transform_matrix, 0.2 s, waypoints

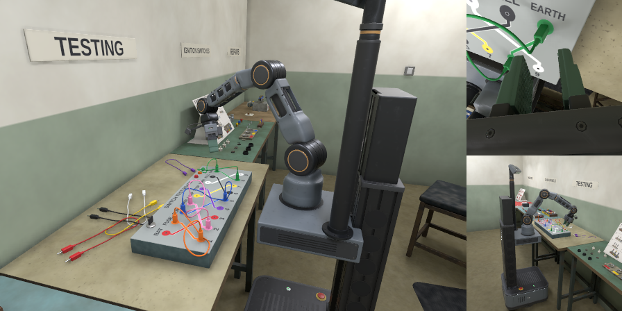R 449 -132 139, -26 30 -92, 34 -86 -37, 29. Base. Camera 35 958 532, 27 -90 -34, -96 -29 2
matrix: 0.906 0.336 -0.256 0.449 0.405 -0.864 0.298 -0.132 -0.121 -0.374 -0.920 0.139; gripper: 0.029
base: 0.000 0.000 0.000

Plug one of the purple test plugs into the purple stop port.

matrix: 0.942 0.184 -0.281 0.467 0.266 -0.919 0.290 -0.131 -0.204 -0.348 -0.915 0.138
